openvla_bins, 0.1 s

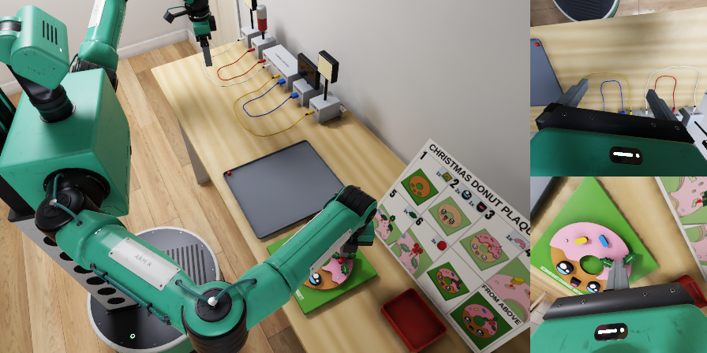R 205 194 949, 6 63 77, 100 1 -8, 0. L -193 -410 1211, 6 63 77, -21 -75 63, 110. Base. Camera 925, -6 -63 -77

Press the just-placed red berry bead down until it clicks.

128 130 130 128 128 128 0 128 128 128 128 128 128 255 128 128 128
